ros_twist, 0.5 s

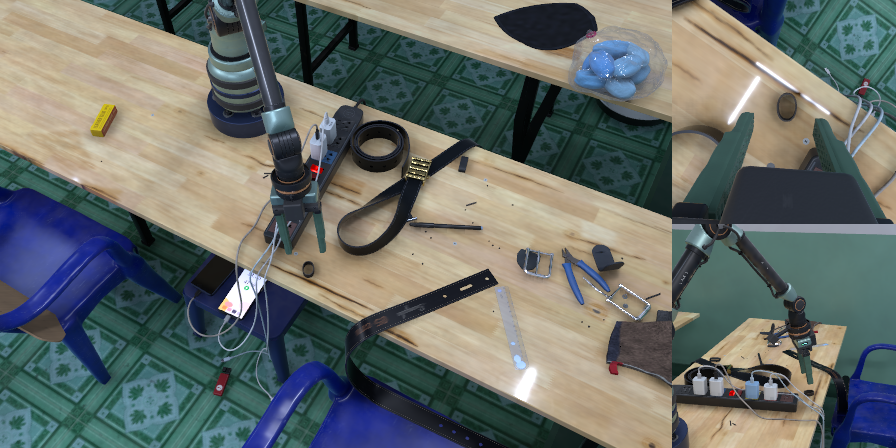R 352 -300 550, 16 -14 -98, -87 -49 -7, 52. Camera 818 -879 1596, -34 50 -80, 86 51 -5

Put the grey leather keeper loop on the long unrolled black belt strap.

twist: {linear: {x: 0.006, y: -0.012, z: -0.060}, angular: {x: -0.02, y: 0.00, z: 0.01}}
gripper: {position: 0.052}
